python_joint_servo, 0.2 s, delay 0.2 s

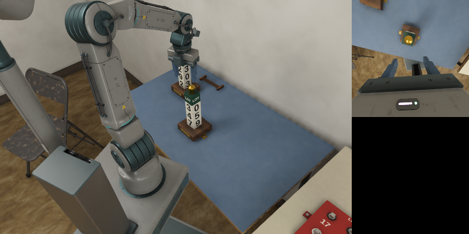R joints -71 12 -77 117 14 60 172, 445 10 352, 1 0 -100, -8 -100 -1, 70. Torso joints 572. Base. Camera -316 -431 985, 60 40 -69, 47 -88 -10
arm.servo_j([-1.237, 0.206, -1.342, 2.039, 0.238, 1.055, 3.003])
arm.gripper.move(0.070)
torso.move(0.572)
base.move(0.000, 0.000, 0.000)

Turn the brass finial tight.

arm.servo_j([-1.606, 0.211, -1.725, 2.074, 0.238, 1.104, 2.989])
